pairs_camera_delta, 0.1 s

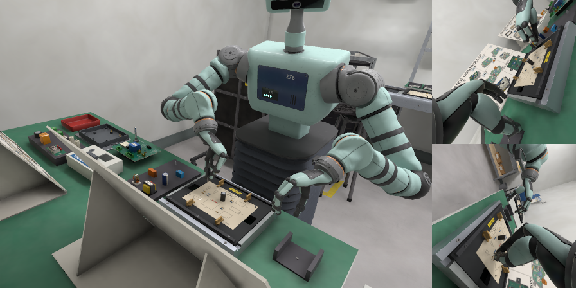R -17 85 702, -31 95 6, 72 27 -64, 0, tips 12 33 104, 14 43 105, 5 37 58. L 161 149 599, -37 92 13, 83 27 48, 52, tips 13 -7 105, 17 -71 105, 3 -71 105. Camera 448, 7 -90 -43

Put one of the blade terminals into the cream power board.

R: position x=+18 y=+13 z=-9 rotation rx=-1.0 ry=+1.4 rz=-0.6 thumb thumb_x=+1 thumb_y=+4 thumb_z=-1 index index_x=+1 index_y=-4 index_z=-1 middle middle_x=+0 middle_y=+0 middle_z=+0 | L: position x=+0 y=+0 z=+0 rotation rx=+0.0 ry=+0.0 rz=+0.1 grip=+1 thumb thumb_x=+0 thumb_y=+0 thumb_z=+0 index index_x=+0 index_y=+0 index_z=+0 middle middle_x=+0 middle_y=+0 middle_z=+0
